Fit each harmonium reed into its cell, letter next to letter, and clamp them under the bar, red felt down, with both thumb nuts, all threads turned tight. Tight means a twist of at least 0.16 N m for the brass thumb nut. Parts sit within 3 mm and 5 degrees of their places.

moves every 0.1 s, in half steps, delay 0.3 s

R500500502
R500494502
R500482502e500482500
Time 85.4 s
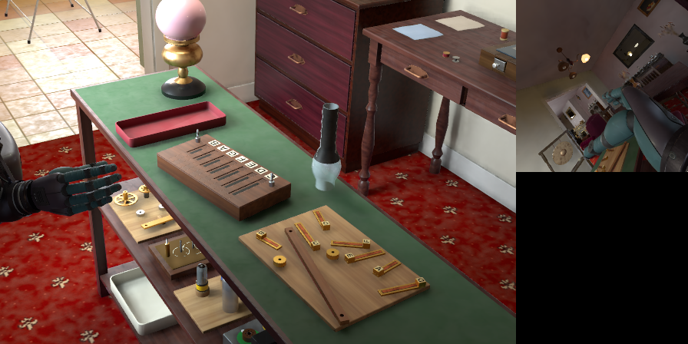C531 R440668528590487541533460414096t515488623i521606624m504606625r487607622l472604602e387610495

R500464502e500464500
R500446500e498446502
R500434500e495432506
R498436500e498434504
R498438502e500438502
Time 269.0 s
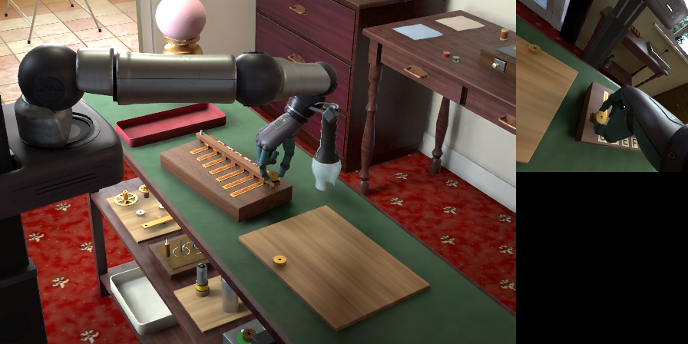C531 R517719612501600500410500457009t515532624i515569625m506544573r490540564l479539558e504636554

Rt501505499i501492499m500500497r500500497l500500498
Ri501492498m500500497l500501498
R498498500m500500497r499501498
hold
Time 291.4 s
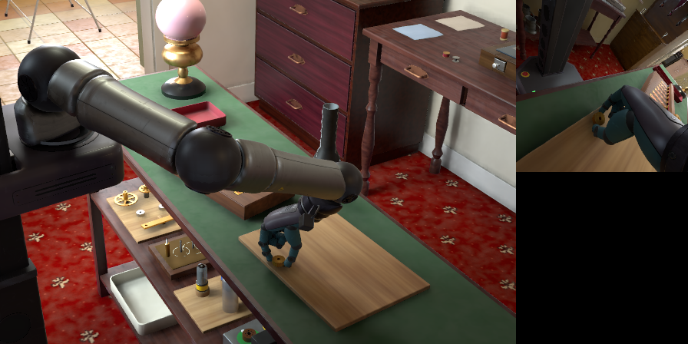C531 R518733551500600501410500543012t515528624i515566625m506543574r490540566l479539559e487641490

R477420548500486500500t501509497i501491497m500500497r500500497l501500497e509458509
R466424579498476500500t501511497i501489497
R457434602498470500500m500500497r500500497e539468552
R450448617500464500500t501511497m500500497r500500497l501500497e545480569
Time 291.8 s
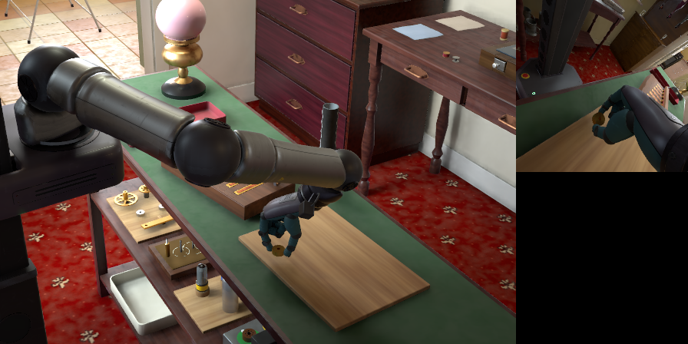C531 R517725553500600501409500541011t515528624i515565625m506543574r490540566l479539559e487637489

R447458623500462500500i502490497m500500497r500500497e548486583
R447466625500462500500m500500497r500500497e549492593
R445472625500462500500t500510498m500500497r500500497l500500498
R445476627500462500500
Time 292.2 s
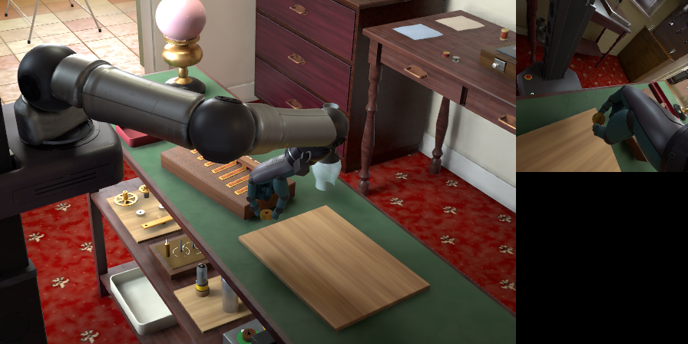C531 R510714570500600500403500525009t515529624i515564625m506543570r490540562l479539556e492632497

R445482627502462500500m500500497r500501497l500501498
R447484627502462500500
R445486627502462500500t501511497m500500497e525512633
R445488627500462500500m500501498r499501499l500501499e516516640
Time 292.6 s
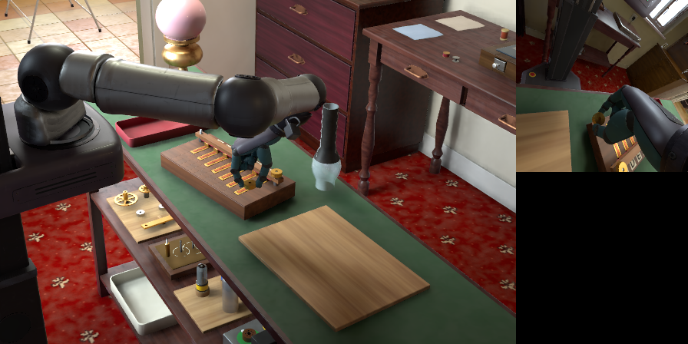C531 R501710591500600500400500502010t515529624i516564625m507543567r491540559l479539553e500630514

R445492627500462500500e507516645
R447494627500460498500e496510652
R445496627500460498500m500501499r500502499l500501499e484510653
R445498627502460498500
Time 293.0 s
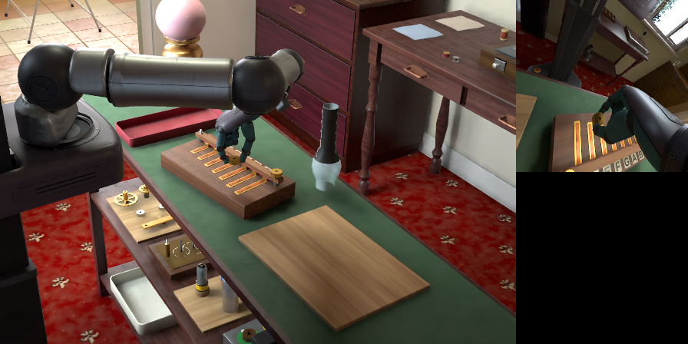C531 R491708616500600500403500477010t515529624i516564625m507544563r490541557l479541552e505631543

R445500627502462500500
R445504627502462500500
R445508625500462500500e430524654
R448514619500464498500
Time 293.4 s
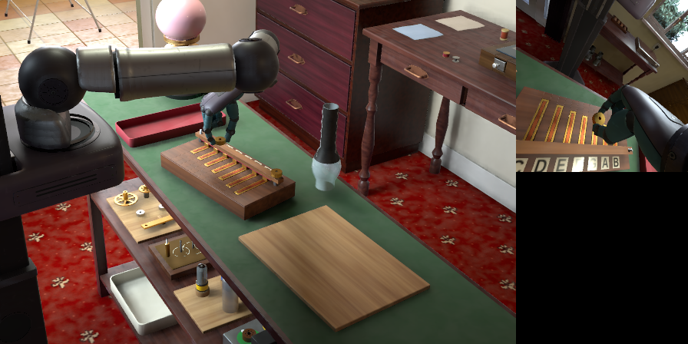C531 R483707635500600500410500457010t515529624i516564625m507545563r490543556l478542551e502633562

R453520608500466498500
R463524583502474498500
R474528556502482500500
R487520529502490500500
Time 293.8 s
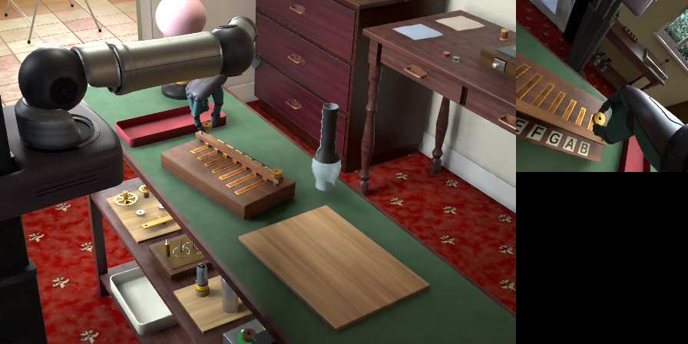C531 R473710659500600500423500437010t515529624i516564625m507545563r490543556l478542551e488637594

hold
R498502500
hold
hold
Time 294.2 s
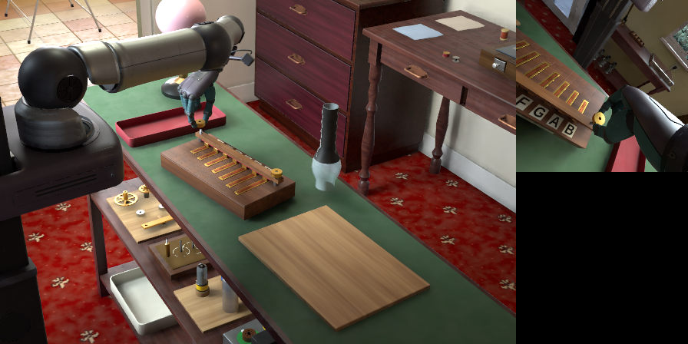C531 R470714666500600500428500430010t515529624i516564625m507545563r490543556l478542551e479640604

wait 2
R500498496
hold
R502498496
R500498496
R500498496
hold
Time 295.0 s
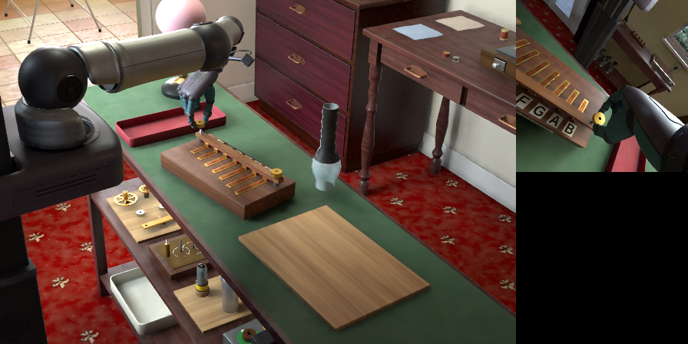C531 R470714666500600501428500430010t515529624i516564625m507545563r490543556l478542551e479640603

hold
R500500498498500500500
R502502502494500497500
R502506504
R500506502496500498500
R500506498
R500508496
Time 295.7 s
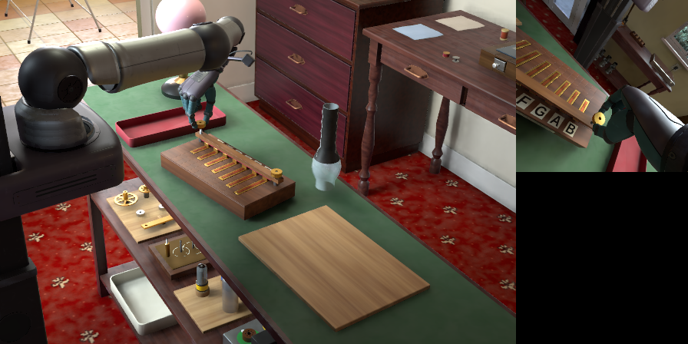C531 R470714666501600499428499430010t515529624i516564625m507545563r490543556l478542551e477641605

R500508498
R498510498
R498510498
R500510496
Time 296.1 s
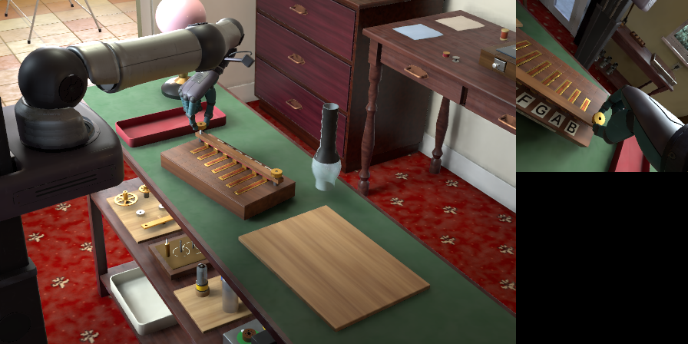C531 R470716667501600497428499430010t515529624i516564625m507545563r490543556l478542551e477641606

R500508496
hold
R498498496
hold
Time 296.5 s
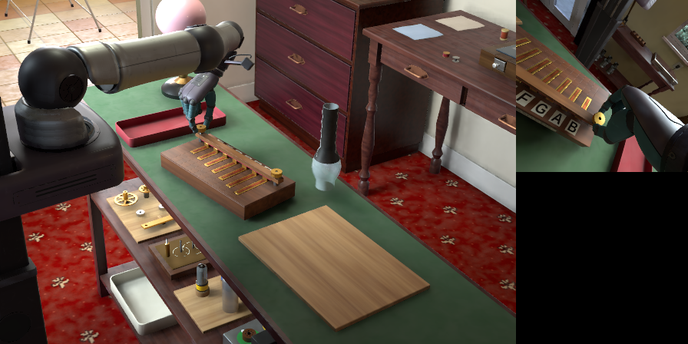C531 R470718667501600497428499430010t515529624i516564625m507545563r490543556l478542551e476642606

hold
R500498498
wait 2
R498498498500522500500
R498496498500548500500
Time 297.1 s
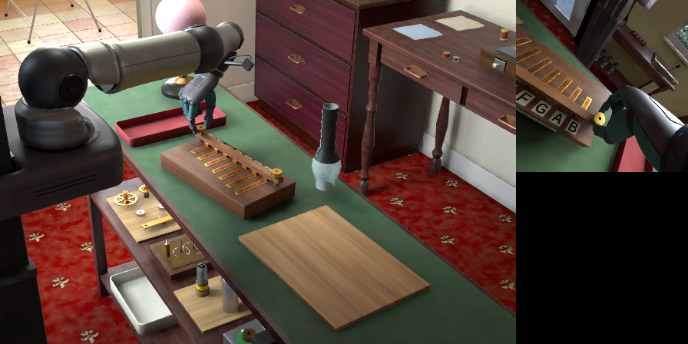C531 R470718667501600497428499430010t515529624i516564625m507545563r490543556l478542551e476642606

R498496498500576500500
R498494498500592500500
R498494496500602500500e574502407
R498494496502606500500
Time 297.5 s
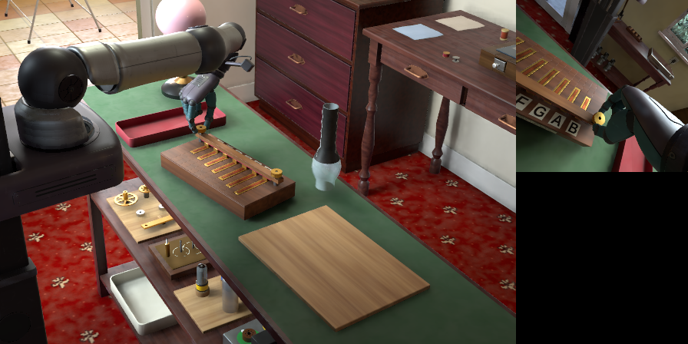C531 R470718667501600497421499438010t515529624i516564625m507545563r490543556l478542551e478642605

R498496496502606500500
R496496496502606500500
R496496496502606502500e551480397
R496498496502606500500
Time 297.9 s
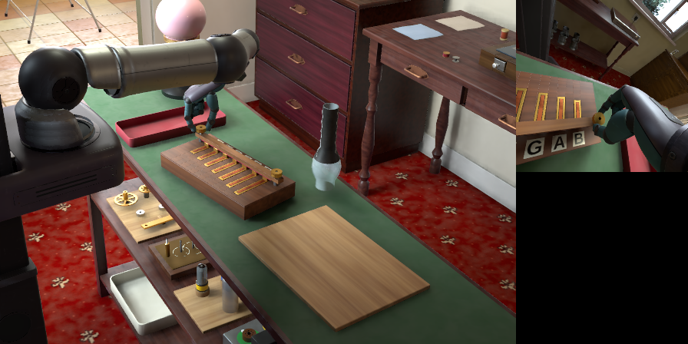C531 R470718667500600496400500490010t515529624i516564625m507545563r490543556l478542551e489642591

R499498494502604500500t504512497e532454419
R499498494502598500500
R501498494502588500500
R502498496502578500500
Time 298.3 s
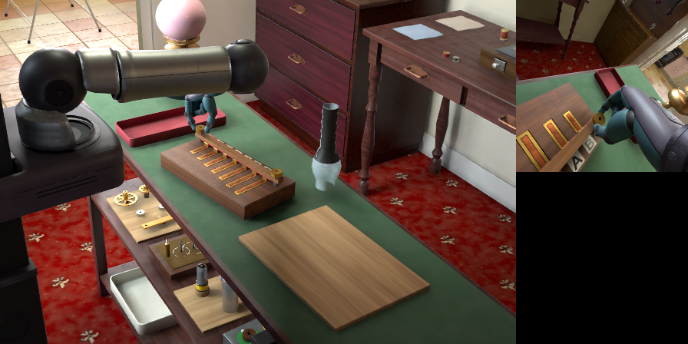C531 R470718667498600497414500550011t514529624i516564625m507545563r490543556l478542551e499638574

R502500498502566500500
R500502498502554498500
R500500498502534498500
R500500498500518498500
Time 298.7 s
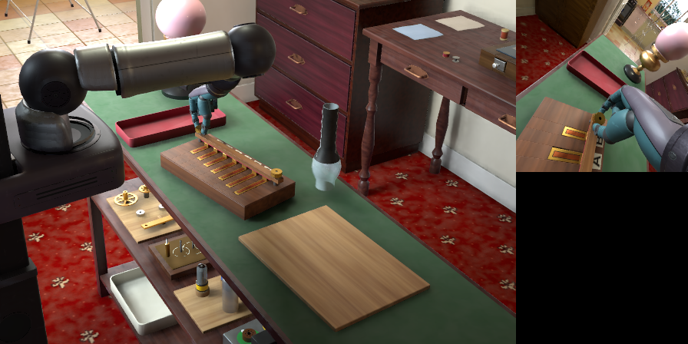C531 R471718667497600499456499590010t516530624i516564625m507545563r490543556l478542551e500620568

R500500498500506500500t501511497
hold
hold
Rt500508498i500492498
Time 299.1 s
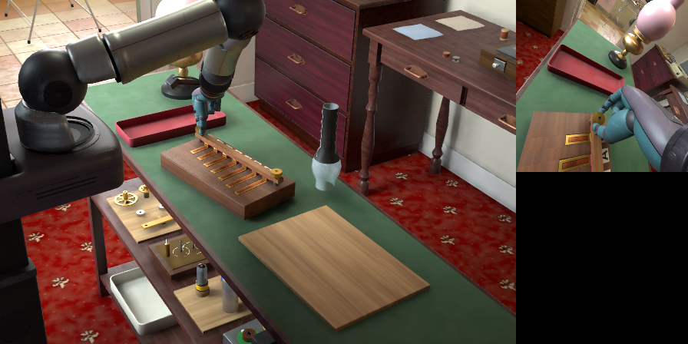C531 R471718667497600500475499597010t517530624i516564625m507545563r490543556l478542551e496611573

R500498498500494500500t500503499i500497499
R498494498500470500500t500499500i500501500
R500488496500438500500t500497500i500503500
R499482494502408500500t500496500i500504500
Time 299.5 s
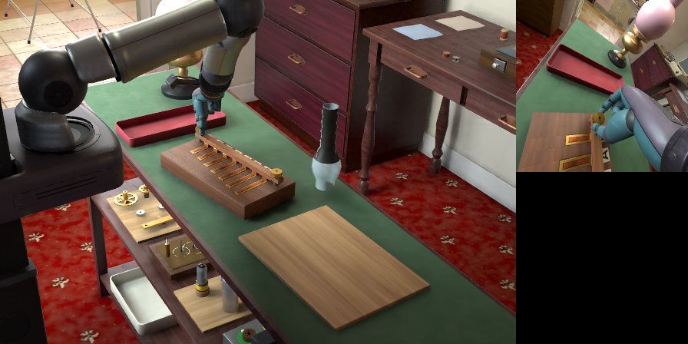C531 R471718667497600500475499597010t516529624i515564625m507545563r490543556l478542551e495610573

R497476494502388502500
R493482493504374502500
R490490495502364502500m500500501
R492496497502360502500i500501500m500499505r500498503l500499501e447552623
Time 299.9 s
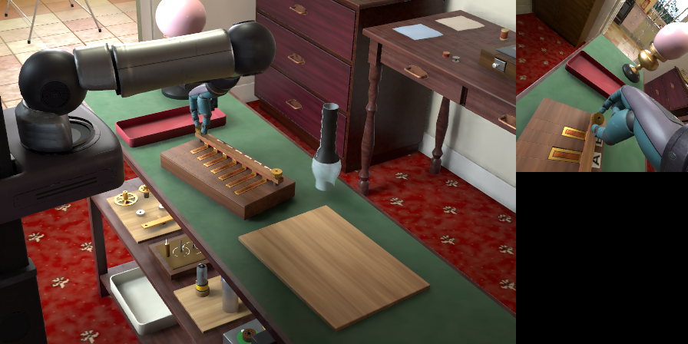C531 R471716666498600499442500581016t516526624i515568625m507545563r490543556l478542551e501626567

R492496499502358502500t499499500m500499506r500498506l501498505
R496498500502358500500m500500506r500499505l500498504
R498502498502360498500i500501500m500500506r500500503l501498504
R500510498502364498500m500499505r500500502l500499505
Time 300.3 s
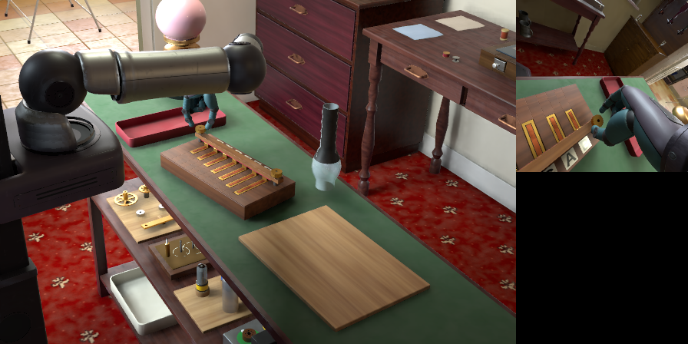C531 R470715666498600499401498517017t516525624i515569625m507544565r490542557l478541551e497640578

R502518498502374496500r500500502
R502514498500410498500m500500502r500500502
R502506498500450496500r500500502
R502500498r500500502
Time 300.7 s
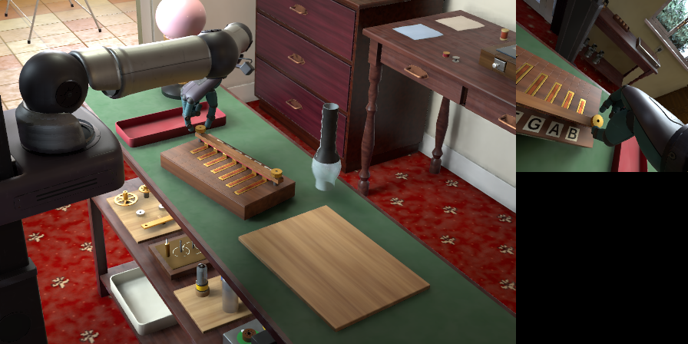C531 R470716666498600500420499440018t515524624i515570625m507544572r490541562l479539557e483642599

hold
Rr500500502
Rr500499501
Rt500504500i500497500
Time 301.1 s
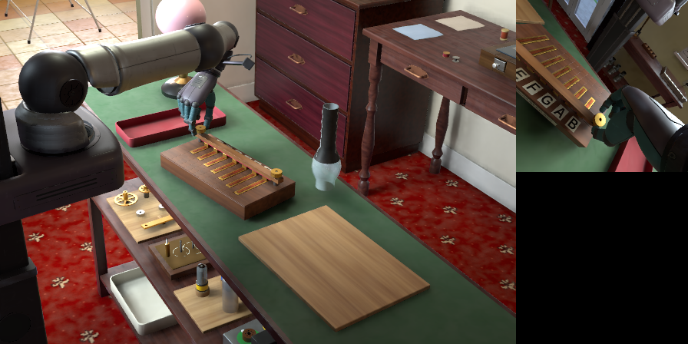C531 R470718666499600500442500419018t515524624i515570625m507544574r490541565l478539559e476642607

R498496500
Ri500496500
Rt500503500i500496500
R498498498500512500500t500504500e502512496
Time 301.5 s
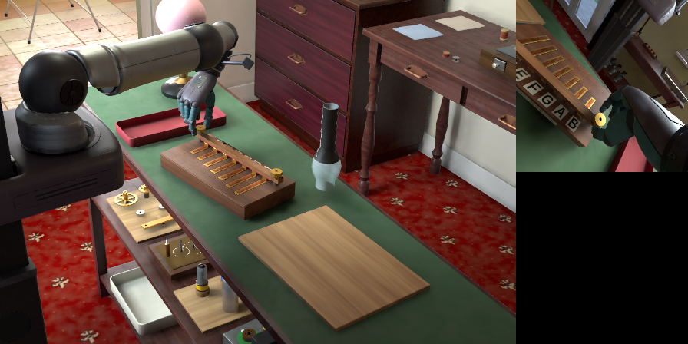C531 R470718666500600500442500419016t515525624i515569625m507544574r490540566l478539559e476641607

R498498498500536500500t499499500i500496500
R498498498500564500500t499500500i500501500
R498496498500590500500t500505499i500496499
R498496498500606500500t502512497i501491497m500500497r500500497l501501498
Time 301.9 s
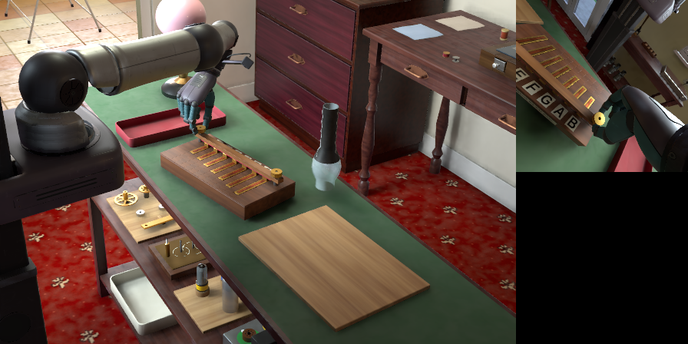C531 R470718667500600500436500423012t516527624i515565625m507544574r490540566l478539559e476642606

R498494496500616500500t502515496i502487496e579506400
R496494496502618500500m500500497r500500497l501501497
R496494496502620500500t503515496m500500497r500500497
R497496494502620500500m500500497r500500497l500500498e560488382
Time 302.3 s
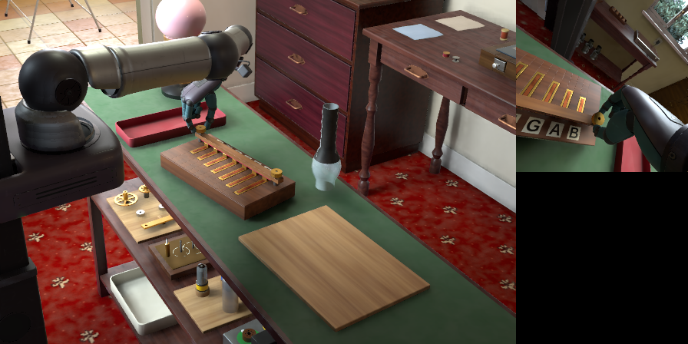C531 R470718667501600500408501461011t514528624i515563624m507544572r490540565l479539558e483643599

R497498494502620500500t505514496m500500497r500500497l500500498
R497498494502616502500m500500497r500500497l500500498
R500498496504612500500
R502496496504602500500m500500497r500501497l500501498
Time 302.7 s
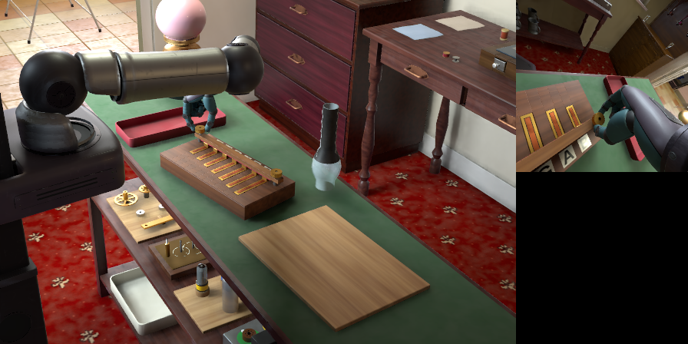C531 R470718667501600499405502530010t512529624i516563624m507544568r490540561l479540556e496642580

R504496496502592500500
R502496498502580500500m500500497l500501498
R500500500502568500500
R498500500502552498500t503511498i501491498m500501498r499501499l500501498
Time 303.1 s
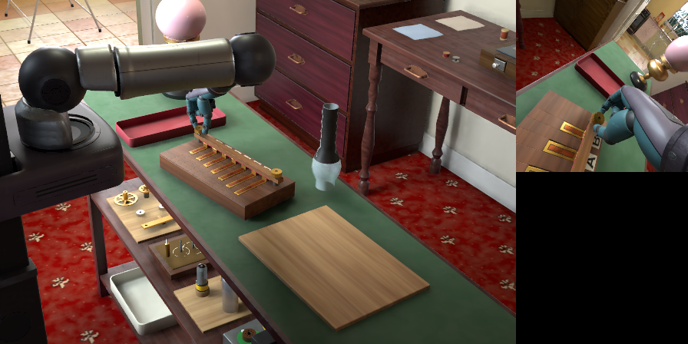C531 R470718667500600499447501585010t514529624i516563624m507544565r490541558l479541553e501627567

Rt503512497i501491498
R500498500500514500500t503514496i501490497
R500500500t504515496r500502499
hold
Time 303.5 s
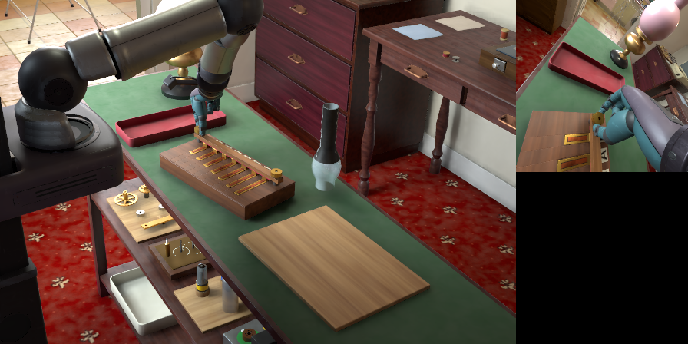C531 R470718667500600500476500597011t514528624i516563624m507545563r490541557l478542551e495609575

hold
Rt502508498i501495499
R498498500500496500500t500501500i500499500r500499500
R498494498500474500500t500498500i500502500
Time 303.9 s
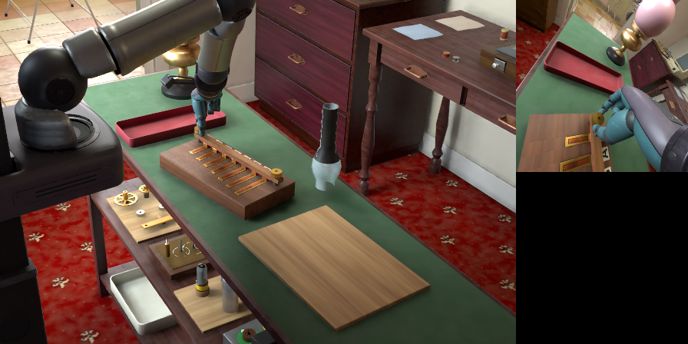C531 R470718667500600499479500598011t515528624i516562624m507545562r490543556l478542551e492605578

R500488496500448500500t500497500i500504500e563622420
R501482494500422500500t500498500i500504500e556648425
R497478494502402502500
R491480493502386502500t500499500i500502500m500499503r500499502l500499501
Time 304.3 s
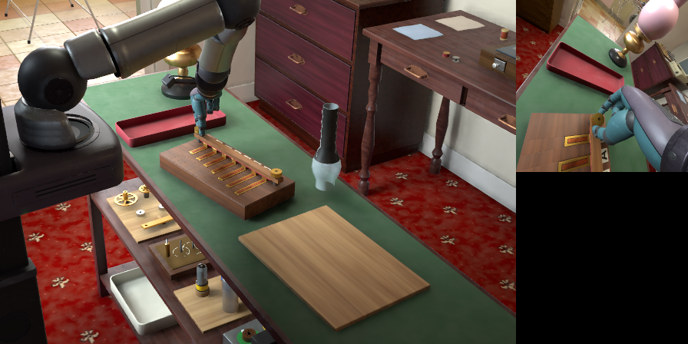C531 R470718667500600499467501594015t514525624i516564625m507545562r490542556l478542550e497614572

R490488495502372502500m500499504r500499504l500500502
R490494495502362502500i500502501m500499507r500499503l500499503
R492498497500358502500m499499507r500499506l501498506e443548623
R494498497500356502500t501500500i500502501m499500506l500499503e428530635
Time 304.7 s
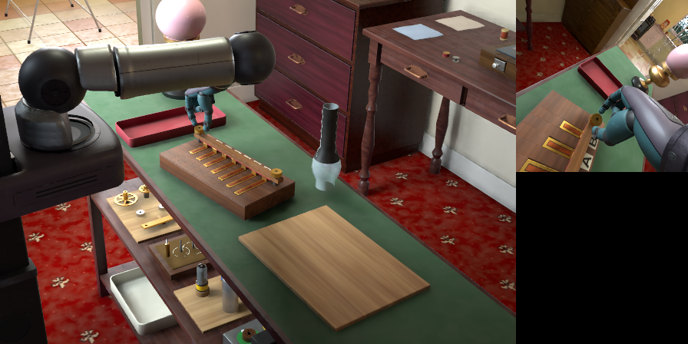C531 R470715666501600499424501566017t514524624i516567625m507544564r490541557l478542551e501631567

R496500498498356502500m500500505
R498508498498358500500i499501500m500500502r500500502l500500502
R502514500498364500500m500500502r500500502
R504516500498386500500r500500502e414508590
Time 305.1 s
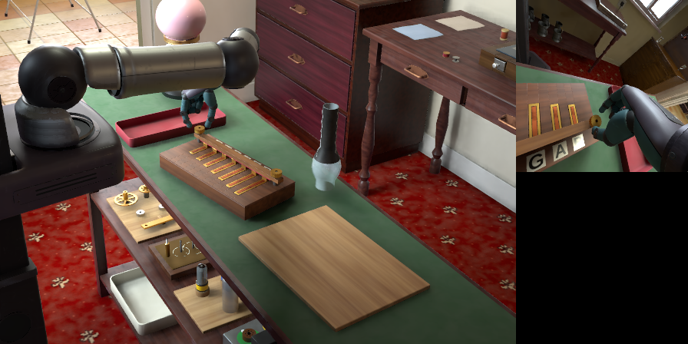C531 R469715666500600501402500479018t515524624i516570626m506543572r490540563l478540556e490641590

R504510498498426498500r500500502l500500502
R502504498
hold
Rl501499501
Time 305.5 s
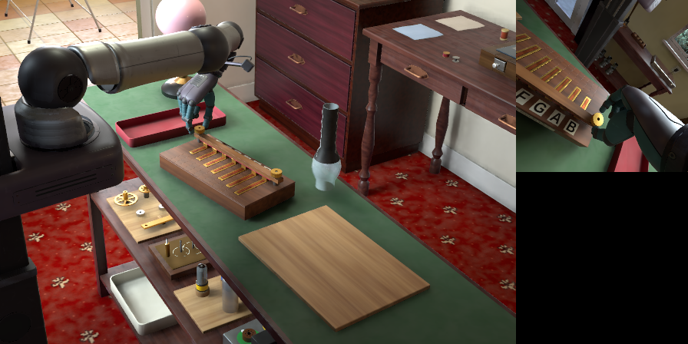C531 R469718666498600500438499422018t515524624i515570626m506543574r490540565l478540558e476642606

hold
Rt500504500i500495500
Rt500505500i500494500
R500498496i500494500
